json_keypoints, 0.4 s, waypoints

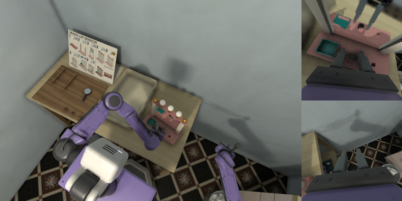R 553 -440 925, 70 -12 -71, -17 -98 -1, 30. L 471 -39 834, 71 4 -71, 5 -100 0, 42. Base. Camera 123 -107 1935, 41 19 -89, 50 -87 4
{"right": {"points": [469.4, -425.8, 1010.2, 557.2, -415.6, 925.3, 548.6, -464.4, 925.0]}, "left": {"points": [386.3, -43.7, 919.0, 472.8, -69.9, 834.3, 469.6, -8.3, 834.4]}, "base": [0.0, 0.0, 0.000]}

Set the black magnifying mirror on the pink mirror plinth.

{"right": {"points": [469.2, -425.7, 1010.2, 557.0, -415.5, 925.4, 548.5, -464.3, 925.1]}, "left": {"points": [392.6, 1.1, 980.6, 469.8, -26.3, 887.7, 466.1, 35.2, 886.9]}}
